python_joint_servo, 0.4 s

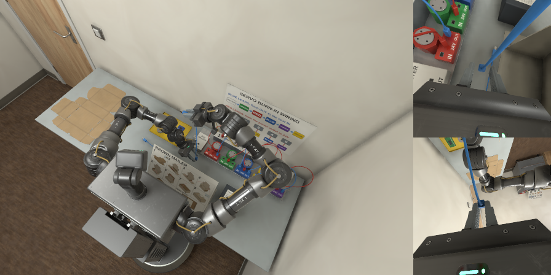R joints 120 29 -80 106 -42 29 -69, 451 35 550, 0 82 -57, -100 0 0, 14. L joints 77 25 -97 111 -42 -10 79, 449 -20 110, 2 -64 -77, -100 -4 0, 34. Torso joints 759. Base. Camera -38 -296 1404, 44 20 -88, 51 -86 6
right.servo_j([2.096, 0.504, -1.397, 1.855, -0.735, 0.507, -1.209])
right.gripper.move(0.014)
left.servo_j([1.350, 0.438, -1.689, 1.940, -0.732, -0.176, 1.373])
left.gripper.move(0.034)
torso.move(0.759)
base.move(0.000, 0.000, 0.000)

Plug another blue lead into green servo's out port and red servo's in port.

right.gripper.move(0.000)
left.gripper.move(0.003)
